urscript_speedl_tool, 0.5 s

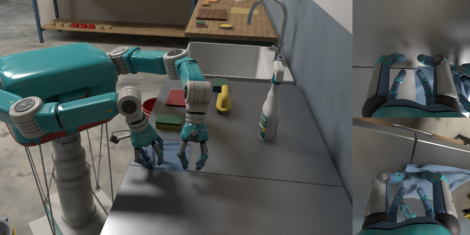R -61 630 825, 29 96 2, 64 -21 74, 40, tips 0 -26 123, 26 0 123, 0 27 123, -26 0 124. L 59 613 783, -5 94 -34, -76 -26 -59, 38, tips 0 26 123, 25 0 123, 0 -26 123, -26 0 123. Camera 653, 1 50 87, 100 -2 0

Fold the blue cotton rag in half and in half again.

speedl(in_tool([0.003, -0.002, 0.003, 0.00, 0.00, 0.00]), a=5) # right
rq_move(205) # right
set_thumb([0.000, 0.014, 0.000]) # right
set_index([-0.013, 0.000, -0.001]) # right
set_middle([0.000, -0.011, 0.000]) # right
set_ring([0.012, 0.000, -0.001]) # right
speedl(in_tool([0.000, 0.000, 0.000, 0.00, 0.00, 0.00]), a=5) # left
rq_move(177) # left
set_thumb([0.000, 0.000, 0.000]) # left
set_index([0.000, 0.000, 0.000]) # left
set_middle([0.000, 0.000, 0.000]) # left
set_ring([0.000, 0.000, 0.000]) # left
